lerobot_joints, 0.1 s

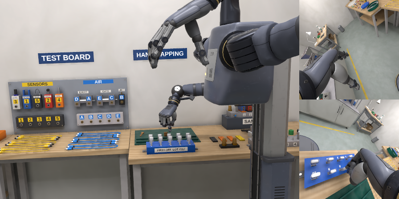R joints -52 34 41 119 87 -68 -68, 231 -409 102, 2 3 -100, 67 74 3, 0, tips 21 44 80, 17 47 124, 6 43 74, -10 40 66, -23 39 60. L joints 68 122 -30 139 112 -74 29, 292 363 486, 0 0 -100, -100 0 0, 96, tips 15 12 123, 21 -106 124, 4 -106 125, -13 -107 122, -28 -104 102. Torso joints 807. Base. Camera 390 985 505, -4 -99 -17, -100 5 -4
{"right_j1.pos": -52.3, "right_j2.pos": 34.3, "right_j3.pos": 41.4, "right_j4.pos": 119.1, "right_j5.pos": 87.4, "right_j6.pos": -68.2, "right_j7.pos": -68.0, "right_grip.pos": 0, "right_thumb_x.pos": 20.8, "right_thumb_y.pos": 43.7, "right_thumb_z.pos": 80.5, "right_index_x.pos": 17.5, "right_index_y.pos": 46.5, "right_index_z.pos": 124.1, "right_middle_x.pos": 6.0, "right_middle_y.pos": 43.5, "right_middle_z.pos": 74.3, "right_ring_x.pos": -10.2, "right_ring_y.pos": 40.5, "right_ring_z.pos": 66.4, "right_little_x.pos": -22.6, "right_little_y.pos": 39.2, "right_little_z.pos": 59.6, "left_j1.pos": 68.0, "left_j2.pos": 121.9, "left_j3.pos": -29.6, "left_j4.pos": 138.9, "left_j5.pos": 112.3, "left_j6.pos": -73.6, "left_j7.pos": 29.3, "left_grip.pos": 100, "left_thumb_x.pos": 15.0, "left_thumb_y.pos": 12.0, "left_thumb_z.pos": 123.1, "left_index_x.pos": 21.1, "left_index_y.pos": -105.7, "left_index_z.pos": 124.2, "left_middle_x.pos": 4.0, "left_middle_y.pos": -106.2, "left_middle_z.pos": 125.3, "left_ring_x.pos": -12.6, "left_ring_y.pos": -106.9, "left_ring_z.pos": 121.5, "left_little_x.pos": -28.2, "left_little_y.pos": -104.4, "left_little_z.pos": 102.2, "t1.pos": 807.1, "forward.pos": 0.0, "left.pos": 0.0, "turn_left.pos": 0.0}

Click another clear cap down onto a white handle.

{"right_j1.pos": -52.6, "right_j2.pos": 27.4, "right_j3.pos": 45.5, "right_j4.pos": 120.5, "right_j5.pos": 86.6, "right_j6.pos": -74.0, "right_j7.pos": -72.1, "right_grip.pos": 0, "right_thumb_x.pos": 20.8, "right_thumb_y.pos": 44.1, "right_thumb_z.pos": 80.5, "right_index_x.pos": 17.6, "right_index_y.pos": 48.0, "right_index_z.pos": 124.9, "right_middle_x.pos": 6.1, "right_middle_y.pos": 43.3, "right_middle_z.pos": 75.1, "right_ring_x.pos": -10.2, "right_ring_y.pos": 40.5, "right_ring_z.pos": 66.3, "right_little_x.pos": -22.5, "right_little_y.pos": 38.9, "right_little_z.pos": 60.3, "left_j1.pos": 67.7, "left_j2.pos": 121.7, "left_j3.pos": -29.0, "left_j4.pos": 139.0, "left_j5.pos": 112.3, "left_j6.pos": -73.8, "left_j7.pos": 29.7, "left_grip.pos": 100, "left_thumb_x.pos": 15.0, "left_thumb_y.pos": 12.0, "left_thumb_z.pos": 123.1, "left_index_x.pos": 21.1, "left_index_y.pos": -105.6, "left_index_z.pos": 124.2, "left_middle_x.pos": 4.0, "left_middle_y.pos": -106.2, "left_middle_z.pos": 125.3, "left_ring_x.pos": -12.6, "left_ring_y.pos": -106.9, "left_ring_z.pos": 121.5, "left_little_x.pos": -28.2, "left_little_y.pos": -104.4, "left_little_z.pos": 102.2, "t1.pos": 807.0, "forward.pos": 0.0, "left.pos": 0.0, "turn_left.pos": 0.0}
